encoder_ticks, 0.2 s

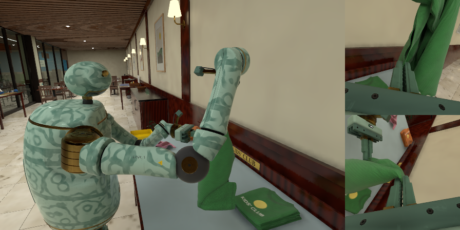R joints 89 31 -20 84 136 -121 -66, 540 -170 563, 30 81 -50, 17 47 87, 4. L joints 47 12 -48 117 24 -53 42, 529 -78 371, 71 -70 0, -70 -71 -1, 3. Torso joints 333. Base. Camera 167 -831 659, 27 93 -23, 96 -28 -3
3055,2395,1823,3003,3595,677,1293,4,2586,2182,1505,3375,2319,1450,2528,3,333,0,0,2048

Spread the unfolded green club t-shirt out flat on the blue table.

3054,2395,1824,3002,3595,678,1293,6,2591,2188,1504,3379,2326,1442,2525,6,333,0,0,2048
